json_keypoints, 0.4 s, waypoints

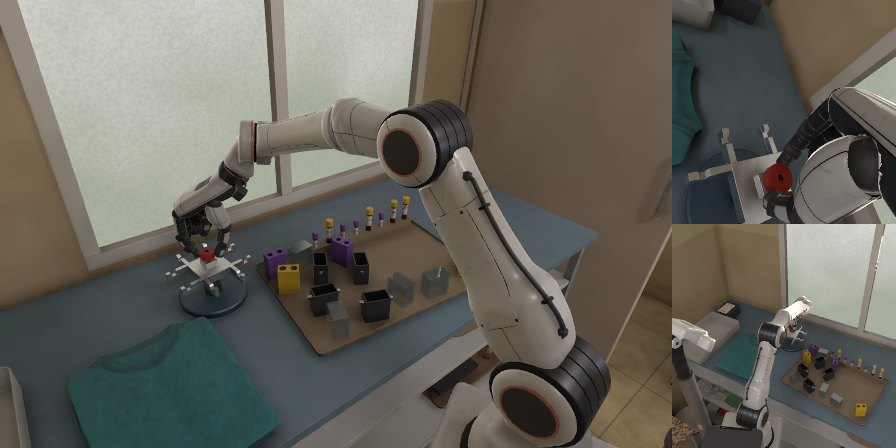R 781 -97 137, 1 -3 -100, 87 49 0, 14, tips 20 41 177, 22 91 178, 9 63 98, -14 58 88, -31 58 80. Base. Camera 121 467 709, 42 -74 -52, -87 -50 1
{"arm": {"points": [779.7, -93.3, 256.6, 766.3, -105.7, 136.7, 796.5, -88.9, 136.6], "thumb": [20.0, 41.2, 176.6], "index": [21.9, 91.4, 178.0], "middle": [9.4, 62.6, 98.4], "ring": [-13.7, 58.0, 88.3], "little": [-30.8, 57.5, 79.9]}, "base": [0.0, 0.0, 0.000]}

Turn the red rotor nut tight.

{"arm": {"points": [779.3, -92.5, 257.5, 763.2, -106.4, 137.7, 798.6, -86.7, 137.5], "thumb": [9.1, 38.4, 176.6], "index": [32.3, 94.3, 178.0], "middle": [9.4, 62.6, 97.6], "little": [-30.6, 57.5, 80.0]}}
